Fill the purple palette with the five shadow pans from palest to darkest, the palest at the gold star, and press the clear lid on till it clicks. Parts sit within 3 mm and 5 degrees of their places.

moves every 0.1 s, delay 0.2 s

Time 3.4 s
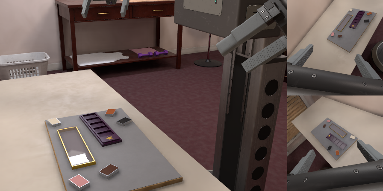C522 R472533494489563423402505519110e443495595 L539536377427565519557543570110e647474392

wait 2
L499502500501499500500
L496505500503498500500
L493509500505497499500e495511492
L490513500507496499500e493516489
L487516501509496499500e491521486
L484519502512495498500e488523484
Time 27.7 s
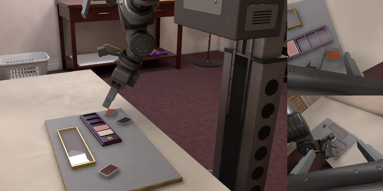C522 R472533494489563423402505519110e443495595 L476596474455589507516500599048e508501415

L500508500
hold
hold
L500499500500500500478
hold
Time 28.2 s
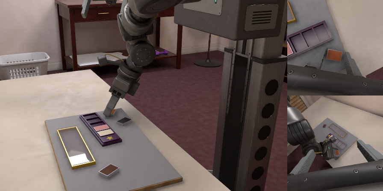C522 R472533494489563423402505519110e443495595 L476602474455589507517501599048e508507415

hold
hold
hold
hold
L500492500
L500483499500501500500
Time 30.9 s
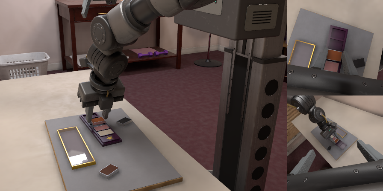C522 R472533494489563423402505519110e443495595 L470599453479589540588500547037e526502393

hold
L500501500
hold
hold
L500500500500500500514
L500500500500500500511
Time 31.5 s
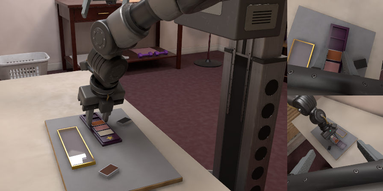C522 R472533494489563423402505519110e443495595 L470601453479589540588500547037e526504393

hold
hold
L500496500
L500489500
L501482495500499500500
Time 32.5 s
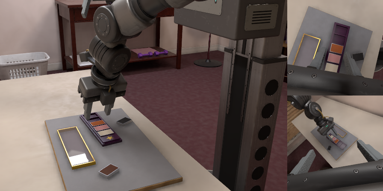C522 R472533494489563423402505519110e443495595 L472593446477589539586500551048e530498389

L514496441501487501500
L513499441500487501500
L514503442500487500500e540511481
L513506441500487500500
L513511449500489500500
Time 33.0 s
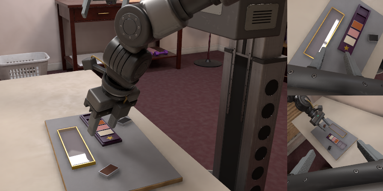C522 R472533494489563423402505519110e443495595 L478590420469589534574500567048e549495377

L509515462500492500500
L505514479500495500500
L502508491
hold
hold
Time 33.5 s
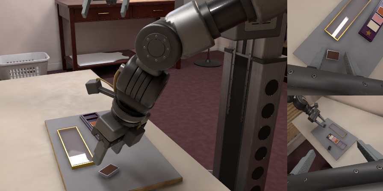C522 R472533494489563423402505519110e443495595 L483596399464588529562500578048e561501372

hold
L499507500500499500500
L499514500500498500500
L500518500
L500514500
L501508500
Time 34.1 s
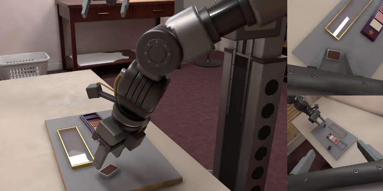C522 R472533494489563423402505519110e443495595 L483598398463589528561500579048e561503372

hold
hold
L500500500500500500478
hold
hold
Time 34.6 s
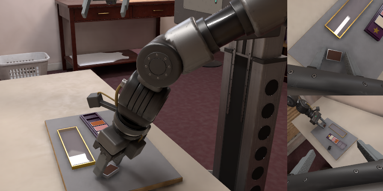C522 R472533494489563423402505519110e443495595 L483602398463589528561500580048e561505373

hold
hold
hold
L500491500
L499482502
L496477512500502500500
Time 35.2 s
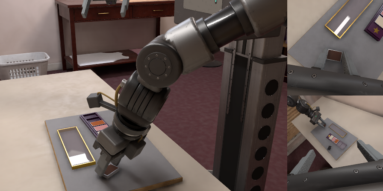C522 R472533494489563423402505519110e443495595 L483602398463589528561500579037e560505373

L494479525500505500500
L488482543500509500500
L485487556500512500500e469490512
L482491565500514500500
L482496567500513499500
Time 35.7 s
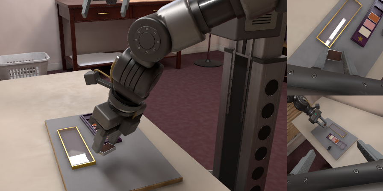C522 R472533494488563423402505519110e443495595 L480593410465588531567500575037e558501373

L482499566500513500500
L483502566501513500500
L483505564501513500500e455503531
L484509562500513500500
L487513550500510500500
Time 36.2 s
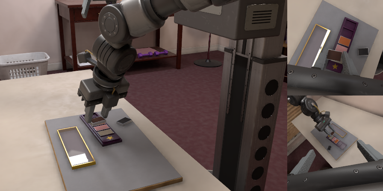C522 R472533494489563423402505519110e443495595 L471592442473589538582500558037e538500384

L491515535500507500500
L496511517
hold
hold
hold
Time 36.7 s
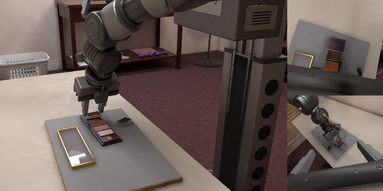C522 R472533494489563423402505519110e443495595 L466597460479589541588500547037e522504396

hold
L500503499
L500505499
L500507499
L500506500
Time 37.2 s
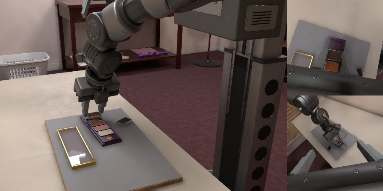C522 R472533494489563423402505519110e443495595 L466598460479589541588500547037e522504396

L500506500
L500505500
hold
L501502500
hold
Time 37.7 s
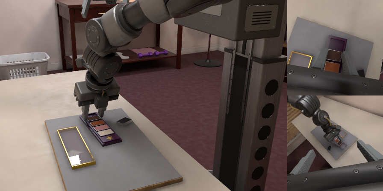C522 R472533494489563423402505519110e443495595 L466601460479589541588500547037e522506397

hold
hold
L500500500500500500514
L500500500500500500511
hold
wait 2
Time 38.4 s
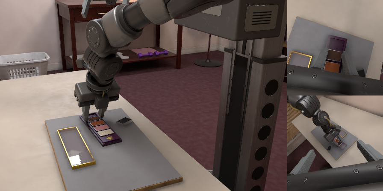C522 R472533494489563423402505519110e443495595 L466601460478589541588500547042e522507397

hold
L500495500
L500489500
L505481500500498500500
L515477500500493500500
L530479500500484500500
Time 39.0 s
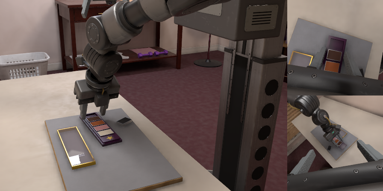C522 R472533494489563423402505519110e443495595 L466598460478589541588500547048e522505396

L547487500499475500500
L550499499499473500500e520501483
L539510499500479500500
L522514500500488499500
L509510500500495499500
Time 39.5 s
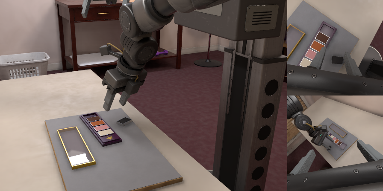C522 R473533494489563423402505519110e443495595 L484592459466589531569501573048e531502388

hold
hold
hold
L500507500
L500515500
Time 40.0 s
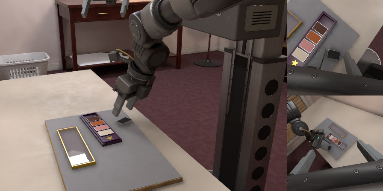C522 R472533494489563423402505519110e443495595 L488596459465589529563500577048e532505387

L501518500
L501515500
hold
hold
L500500501
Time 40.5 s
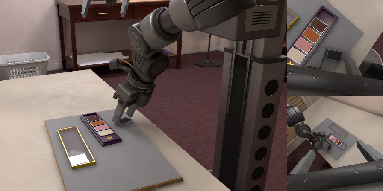C522 R472533494489563423402505519110e443495595 L488602459465589529563500577048e533510388

L500500500500500500478
L500500500
hold
hold
hold
hold
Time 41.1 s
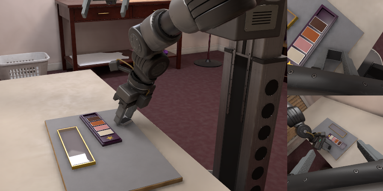C522 R472533494489563423402505519110e443495595 L488602459465589529563500577037e533510388

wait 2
L500491500
L499482501
L493476502500503500500
L485477505500507500500
L471481508500513500500e484480512
L459488512500519500500
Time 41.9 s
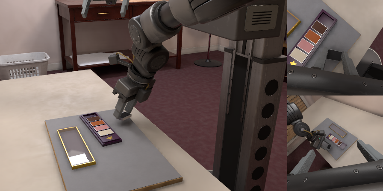C522 R472533494489563423402505519110e443495595 L487597460465589529564500577037e532506388

L452497514500522500500
L453506514500522500500
L465513510500516500500
L478516506500510501500
L491512502
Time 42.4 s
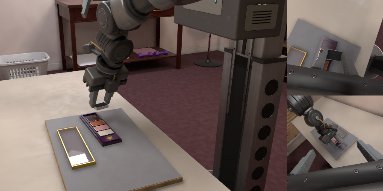C522 R472533494488563423402505519110e443495595 L471592464474589537582500557037e522501397

hold
L500500500500500500500
hold
L500500500
hold
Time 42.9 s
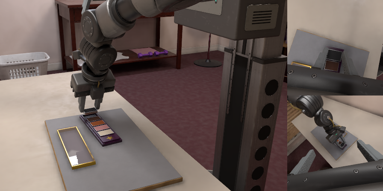C522 R472533494489563423402505519110e443495595 L463597467479589540589500547037e518504402

L501502500
L501504500
L501506500
L501506500
L500506500
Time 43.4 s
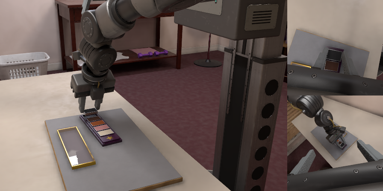C522 R472533494489563423402505519110e443495595 L463598467479589540589500546037e517505402

L500506500
L500504500
L500502500
hold
hold
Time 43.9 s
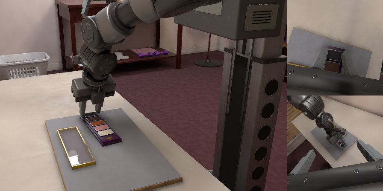C522 R472533494489563423402505519110e443495595 L463601467479589540589500546037e517507402

L500500500500500500514
L500500500500500500511
hold
hold
L500498500
L500492500
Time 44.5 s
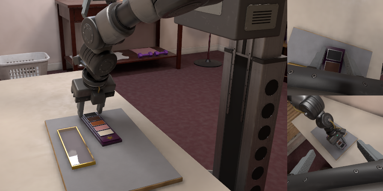C522 R472533494489563423402505519110e443495595 L463601467479589540589500546048e517507402

L500485498500500500518
L500480491501501500500
L499479481502501501500
L497481465504502502500
L496486452506502503500
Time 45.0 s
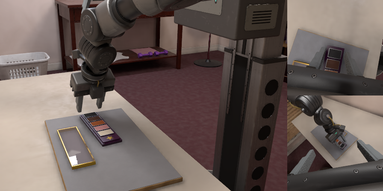C522 R472533494489563423402505519110e443495595 L463596466479589541589500546050e518504401

L496492443507502503500
L496497442507502504500
L496503442507503503500
L496508446507503503500
L496514458505502502500
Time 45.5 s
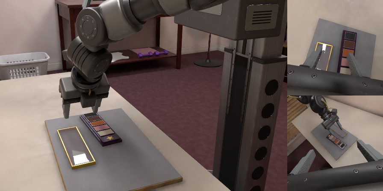C522 R472533494489563423402505519110e443495595 L461590441476583550590500543066e530502389

L498516473503501502500
L499512487
L500505495
hold
hold
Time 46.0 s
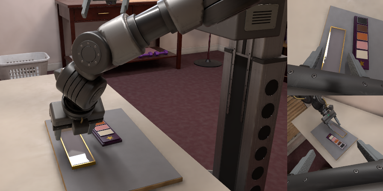C522 R472533494489563423402505519110e443495595 L460596425475579556592500540066e534508386

L500506500
L500512500
L500517501
L500516501
L500510501
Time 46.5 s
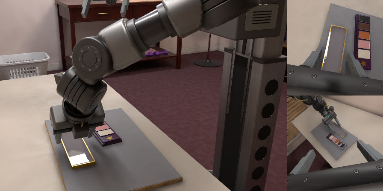C522 R472533494489563423402505519110e443495595 L460599425475579556591500540066e534509387

L500504500
hold
L500500500501500500474
hold
hold
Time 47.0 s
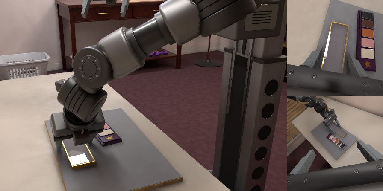C522 R472533494489563423402505519110e443495595 L460602425475579556591500540066e533512388

hold
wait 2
L500489500
L501479501
L504473507499500501500
L509476516499499501500e509480491
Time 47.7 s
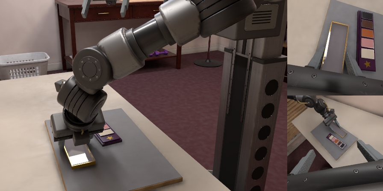C522 R472533494489563423402505519110e443495595 L460602425475579557591499540053e533512387

L515481529499498502500
L520488540499497503500
L524498546499497504500
L524506546499497504500
L519515535
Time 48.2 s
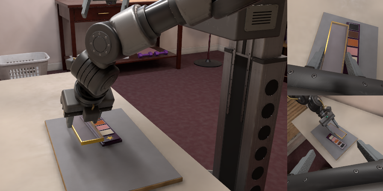C522 R472533494489563423402505519110e443495595 L465592435472579554590503543053e538504383

L511518522500498501500
L505513511500499501500
L502506504
hold
hold
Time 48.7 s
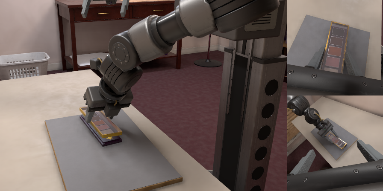C522 R472533494489563423402505519110e443495595 L472597450467578552588507546053e540510383

L500503500
L500507500
L500508500
L500505499
L498502498
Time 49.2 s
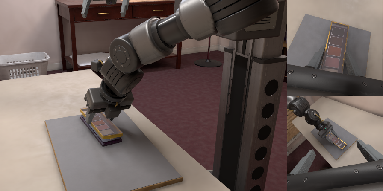C522 R472533494489563423402505519110e443495595 L472599450466578552588507546053e540511383

L497501498500500499500
L497501498500500498500
L498501499501500497500
L498501499502500496500
L499502499502499496500
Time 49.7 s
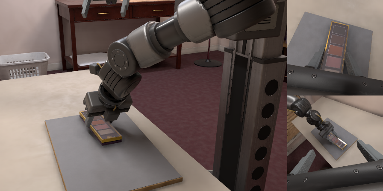C522 R472533494489563423402505519110e443495595 L472600450468578553589506546053e539512383

L499501500502500497500
hold
L500500500500500500500
hold
hold
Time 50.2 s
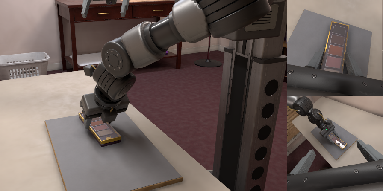C522 R472533494489563423402505519110e443495595 L471600449472579555589499546053e537512384

L500503500
L500506500
L500509500
L500511500
hold
L500511500
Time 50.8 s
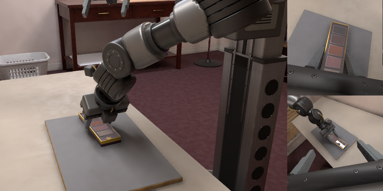C522 R473533494488563423402505519110e443495595 L471601449471578555589500546053e537513384

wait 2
L500506500
L500502500
L500499500
L500496500
hold
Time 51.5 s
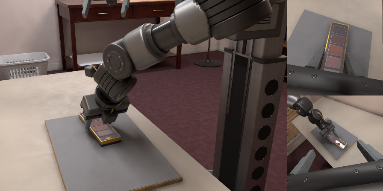C522 R472533494488563423402505519110e443495595 L471601449471578556589500546053e538513384

L500496501
hold
L500499500500500500500
hold
hold
